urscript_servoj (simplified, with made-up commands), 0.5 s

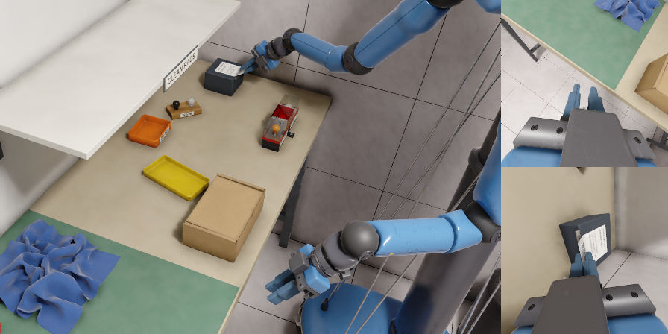R joints 64 27 53 35 -48 -143, 439 -745 97, 63 -32 -71, 63 -33 70, 7. L joints 12 -13 113 10 -59 -15, 499 269 141, 67 -1 -74, -2 -100 0, 19. Torso joints 804. Base. Camera 738 961 1085, -16 -75 -64, -99 12 11
right: servoj([1.1245, 0.4793, 0.9277, 0.6123, -0.8402, -2.5040])
right: rq_move(237)
left: servoj([0.2046, -0.2224, 1.9743, 0.1703, -1.0362, -0.2548])
left: rq_move(204)
set_torso([0.804])
set_base([0.000, 0.000, 0.0000])

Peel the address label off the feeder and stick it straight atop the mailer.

right: servoj([1.1264, 0.4790, 0.9276, 0.6140, -0.8410, -2.5064])
right: rq_move(255)
left: servoj([0.2037, -0.2232, 1.9757, 0.1693, -1.0364, -0.2537])
set_base([0.000, 0.000, -0.0002])
